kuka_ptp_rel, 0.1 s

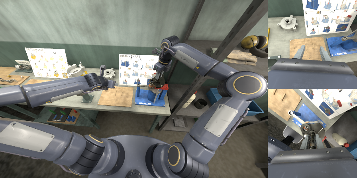R joints 16 41 59 75 130 -93 -3, 519 -135 568, 4 3 -100, 70 -71 1, 23. L joints 66 17 81 124 108 -30 47, 476 189 519, 65 -16 -74, -23 -97 1, 53. Torso joints 553. Base. Head 4 51. Camera 50 5 996, 63 4 -78, 7 -100 0

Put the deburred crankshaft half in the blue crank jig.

R: PTP_REL {A1 0.09, A2 0.06, A3 -0.03, A4 0.25, A5 -0.04, A6 0.23, A7 0.10}
R: GRIP(0.0)
